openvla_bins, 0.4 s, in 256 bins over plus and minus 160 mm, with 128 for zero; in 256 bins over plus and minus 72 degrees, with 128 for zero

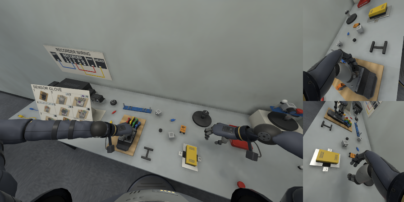R 329 209 547, 0 67 74, -77 -47 44, 30, tips 15 24 125, 24 70 125, 7 70 125, -10 40 66, -21 39 60. L -140 225 622, 0 67 74, -85 39 -35, 18, tips 15 -30 124, 24 -62 125, 6 -63 125, -10 -43 56, -22 -42 51. Base. Head 0 48. Camera 690, 0 -67 -74

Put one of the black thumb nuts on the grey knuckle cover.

128 128 128 128 128 128 81 128 128 128 128 128 128 128 128 128 128 128 128 128 128 128 128 128 128 128 128 128 8 128 128 128 128 128 128 128 128 128 128 128 128 128 128 128 128 128 128 128 128
